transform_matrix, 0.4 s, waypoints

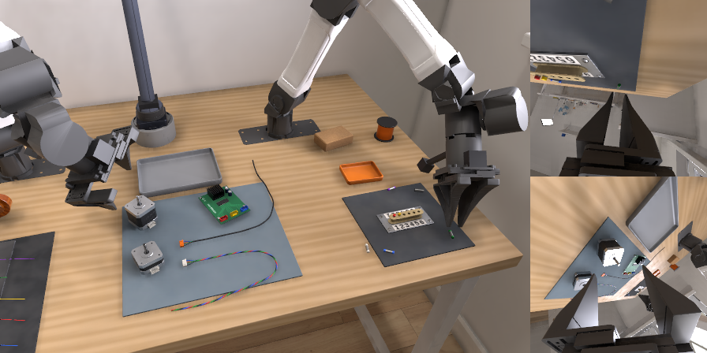R 293 -68 898, -12 58 -81, -81 41 42, 75. L 467 507 830, 69 -22 -69, 29 96 -1, 18. Camera 878 38 1362, -74 20 -64, 26 96 0
right matrix: -0.576 -0.808 -0.122 0.293 -0.703 0.414 0.578 -0.068 -0.417 0.418 -0.807 0.898; gripper: 0.075
left matrix: -0.660 0.293 0.691 0.467 0.197 0.956 -0.217 0.507 -0.725 -0.007 -0.689 0.830; gripper: 0.018

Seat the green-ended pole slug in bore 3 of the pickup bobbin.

right matrix: -0.576 -0.808 -0.121 0.293 -0.703 0.414 0.578 -0.068 -0.417 0.418 -0.807 0.898
left matrix: -0.656 0.296 0.694 0.468 0.199 0.955 -0.219 0.506 -0.728 -0.006 -0.686 0.828
